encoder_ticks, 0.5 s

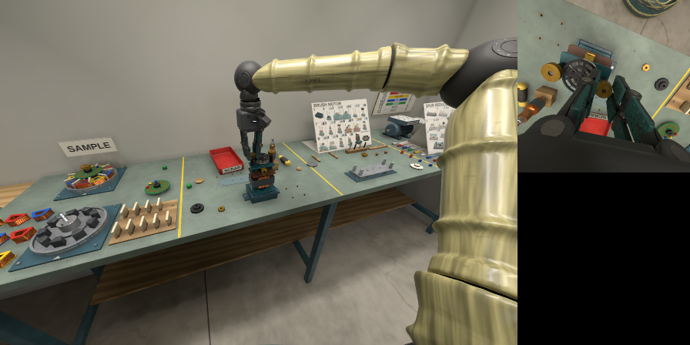R joints 136 39 61 104 124 86 48, 676 -148 204, 0 0 -100, -12 99 0, 22. Torso joints 428. Base. Head -15 33. Camera 136 -25 477, 81 -22 -54, -27 -96 0
3600,2490,2743,3236,3462,3023,2594,22,428,0,0,2048,1872,2423

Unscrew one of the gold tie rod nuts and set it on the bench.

3517,2520,2855,3237,3408,3080,1936,0,429,0,0,2048,1870,2423
